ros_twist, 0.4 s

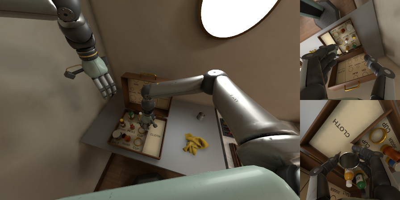R 480 -42 109, -1 2 -100, -48 88 2, 43, tips 0 -33 145, 23 14 146, 0 28 147, -23 19 147. L 504 150 458, 0 0 -100, 81 59 0, 73, tips 0 46 145, 23 -44 146, 0 -45 147, -23 -44 146. Base. Head -8 48. Camera 134 -10 765, 66 -9 -75, -14 -99 0

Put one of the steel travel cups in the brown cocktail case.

right_twist: {linear: {x: 0.010, y: 0.103, z: -0.033}, angular: {x: 0.00, y: -0.01, z: 0.13}}
right_gripper: {position: 0.027}
right_thumb: {thumb_x: 0.000, thumb_y: 0.000, thumb_z: 0.000}
right_index: {index_x: 0.000, index_y: 0.000, index_z: 0.000}
right_middle: {middle_x: 0.000, middle_y: 0.000, middle_z: 0.000}
right_ring: {ring_x: 0.000, ring_y: 0.000, ring_z: 0.000}
left_twist: {linear: {x: 0.000, y: 0.003, z: 0.000}, angular: {x: 0.00, y: 0.00, z: 0.00}}
left_gripper: {position: 0.073}
left_thumb: {thumb_x: 0.000, thumb_y: 0.000, thumb_z: 0.000}
left_index: {index_x: 0.000, index_y: 0.000, index_z: 0.000}
left_middle: {middle_x: 0.000, middle_y: 0.000, middle_z: 0.000}
left_ring: {ring_x: 0.000, ring_y: 0.000, ring_z: 0.000}
cmd_vel: {linear: {x: 0.000, y: 0.000}, angular: {z: 0.000}}
head: {pan: 0.00, tilt: 0.00}
